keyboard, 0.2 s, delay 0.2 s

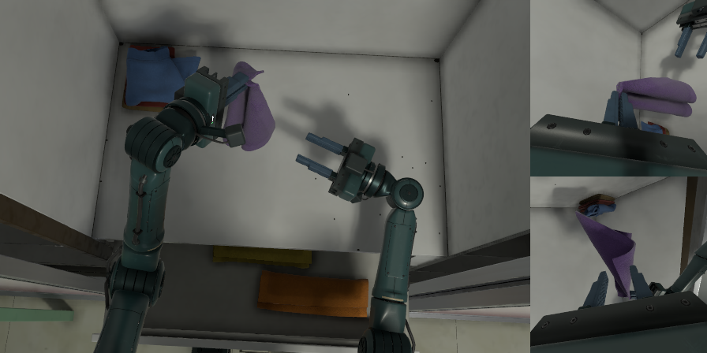R 94 953 323, -90 -6 43, -43 -2 -90, 39. L -34 766 374, 53 49 69, -17 86 -48, 4. Base. Camera 1916, 1 96 27, 100 -1 0

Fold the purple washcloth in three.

R> a2 r1 q1 L> a1 w2 e5 x1
